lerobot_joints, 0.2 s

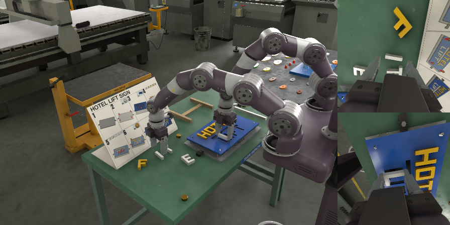R joints -39 31 30 89 0 30 -50, 376 70 72, 0 0 -100, 100 0 0, 55. L joints 15 57 13 64 0 47 64, 557 323 52, -1 0 -100, 98 -18 -1, 72. Torso joints 727. Base. Camera -268 1089 871, 61 -62 -49, -73 -68 -4
{"right_j1.pos": -39.5, "right_j2.pos": 31.3, "right_j3.pos": 29.5, "right_j4.pos": 88.7, "right_j5.pos": -0.3, "right_j6.pos": 30.1, "right_j7.pos": -50.3, "right_grip.pos": 58, "left_j1.pos": 15.1, "left_j2.pos": 56.9, "left_j3.pos": 13.0, "left_j4.pos": 63.7, "left_j5.pos": 0.1, "left_j6.pos": 46.7, "left_j7.pos": 64.4, "left_grip.pos": 77, "t1.pos": 726.7, "forward.pos": 0.0, "left.pos": 0.0, "turn_left.pos": 0.0}

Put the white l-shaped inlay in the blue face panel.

{"right_j1.pos": -39.5, "right_j2.pos": 32.5, "right_j3.pos": 30.0, "right_j4.pos": 88.1, "right_j5.pos": -0.3, "right_j6.pos": 29.1, "right_j7.pos": -50.3, "right_grip.pos": 48, "left_j1.pos": 15.1, "left_j2.pos": 58.6, "left_j3.pos": 13.2, "left_j4.pos": 62.8, "left_j5.pos": 0.1, "left_j6.pos": 45.7, "left_j7.pos": 64.4, "left_grip.pos": 77, "t1.pos": 726.6, "forward.pos": -0.1, "left.pos": 0.0, "turn_left.pos": 0.0}
